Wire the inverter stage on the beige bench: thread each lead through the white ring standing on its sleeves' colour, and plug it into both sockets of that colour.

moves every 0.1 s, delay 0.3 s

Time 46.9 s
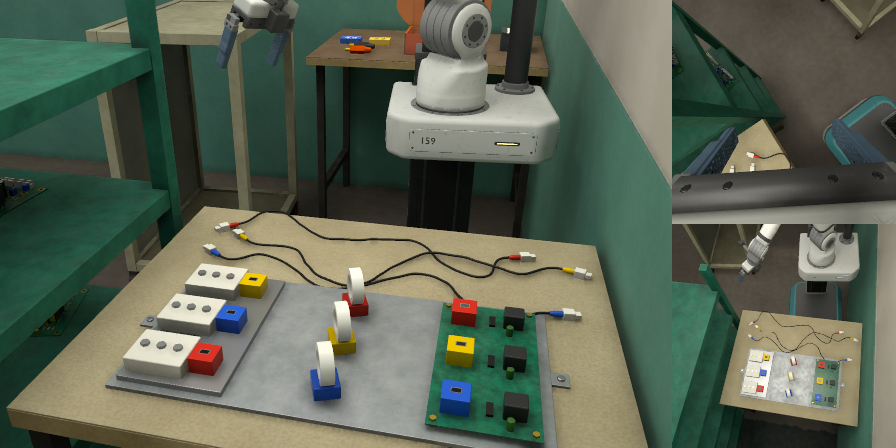C527 R461566543462591517566514574110e547457572

hold
B504500496
B514500487
B526499475
R499501498 B534499464
B535500461
B529500462
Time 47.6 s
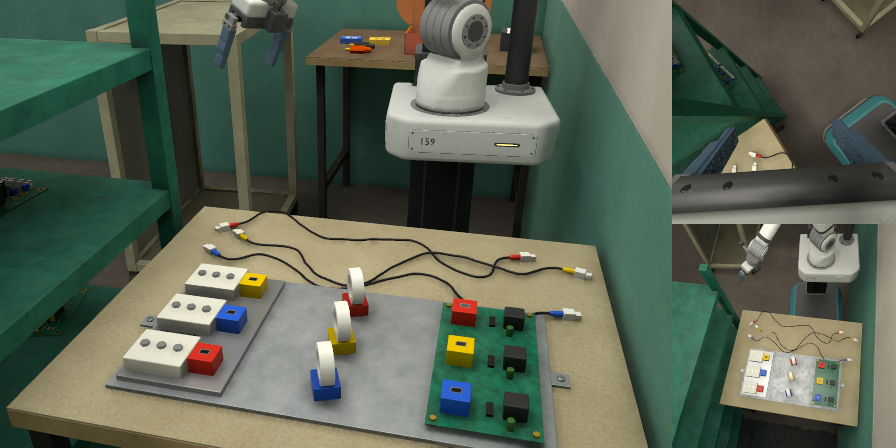C527 R459566540462591517568514572110e546457567

B516499471
hold
R501499502
hold
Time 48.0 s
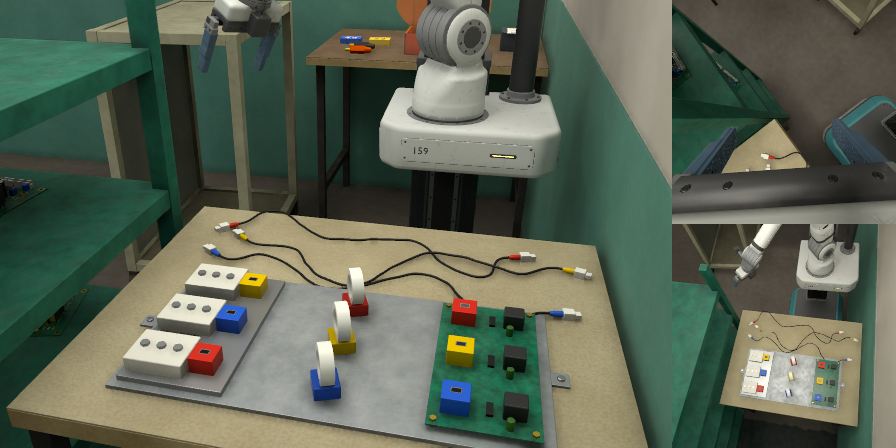C527 R454566535464591520572514568110e543457558

hold
hold
hold
hold
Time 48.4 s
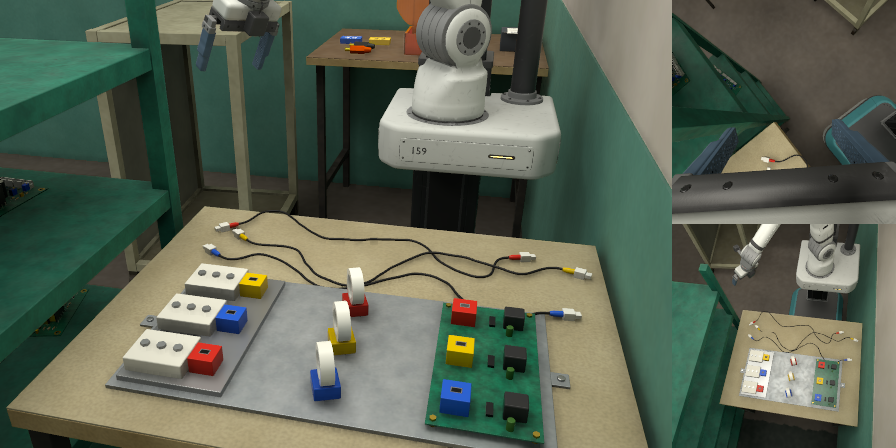C527 R454566537464591520573514567110e543457557

hold
R501493489502497502500 B500500500
R503486476504493503460
R504479464505490505460
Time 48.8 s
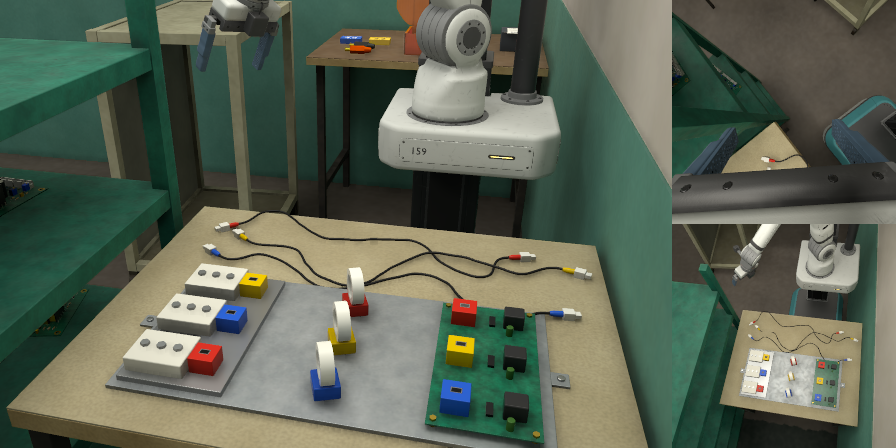C527 R454566537464591521573514567110e543457557

R505476458506489506460
R505474455507488506460
R505474454508487506460
R505474454508487507460
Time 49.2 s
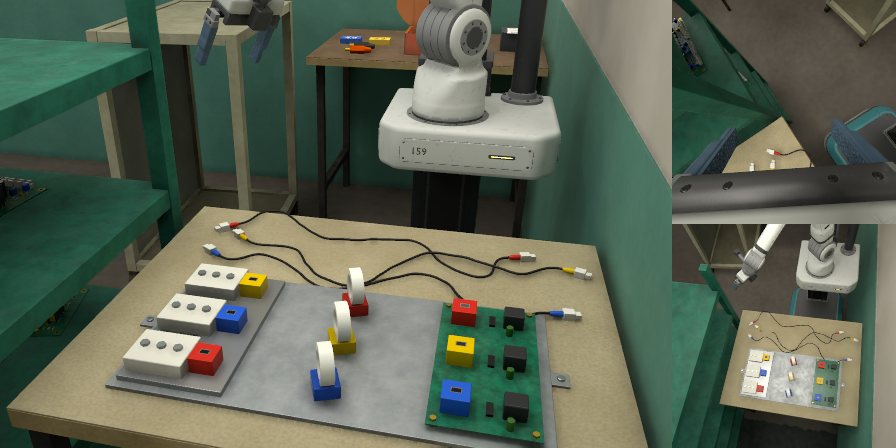C527 R455560526457588522565514575104e545457556

R505474454507488507460
R505473453507488507460
R504473453507488507466
R504474453507488507500
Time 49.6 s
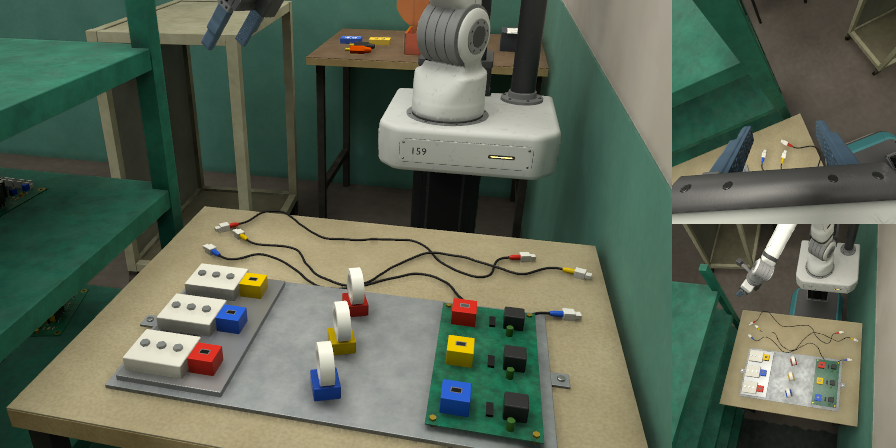C527 R457549507445580522549510587068e547457553

R505475456507488507500
R504478461506490506500
R503482469505492505500
R502490483
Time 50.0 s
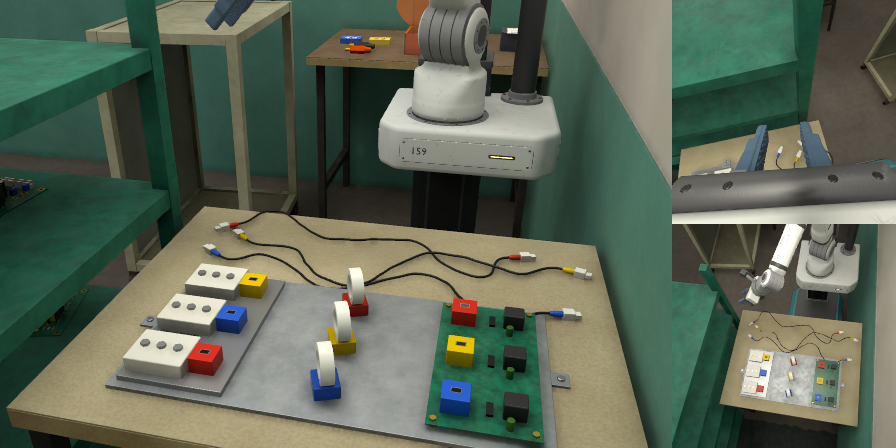C527 R460537485432571520531503595030e546458546

R501496494501498501500
R500499500
hold
hold
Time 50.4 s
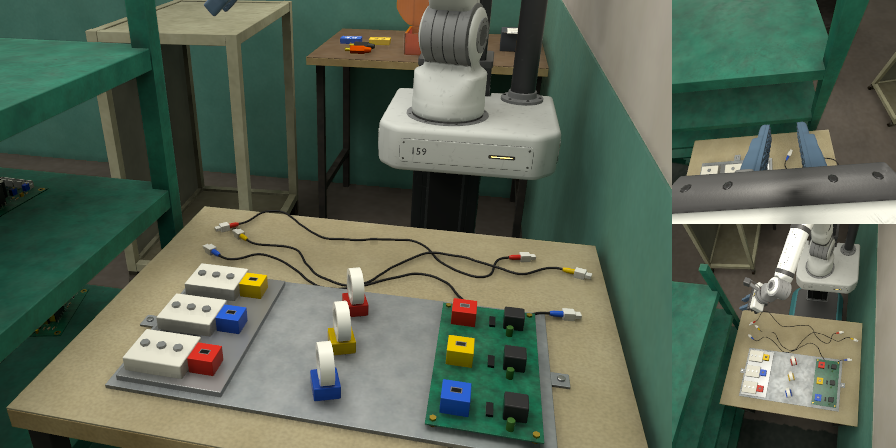C527 R461532477428567518524500597030e546459542

R500502501
R500506501e500506500
R500510500e500511500
R500514500e500516500
R500517500e500518500
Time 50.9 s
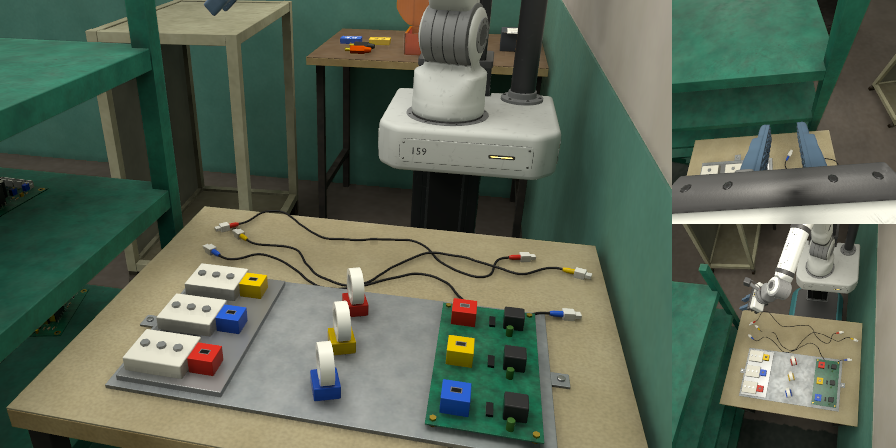C527 R461532477428567518523500597030e546459542

R500521500e500521500
R500525500e499522499
R500527500e499522498
R500524500e499521499
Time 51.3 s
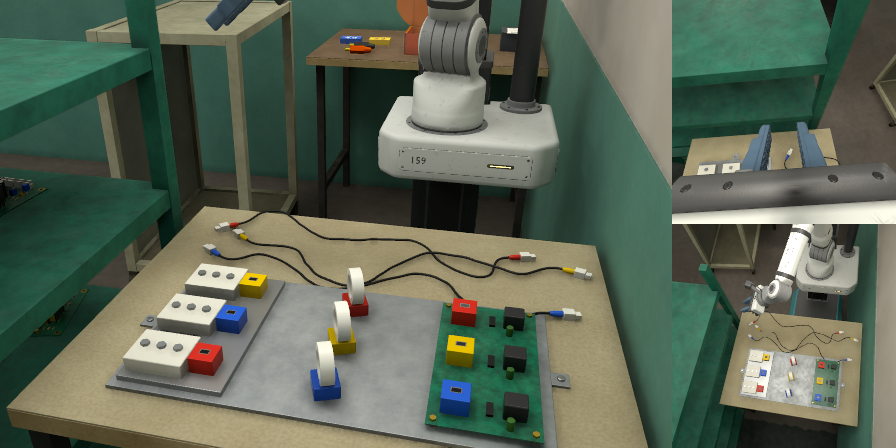C527 R461538477428567518524500597030e546464542

R500521500e500521500
R500520500e500521500
R500521500e500521500
R500521500e500521500
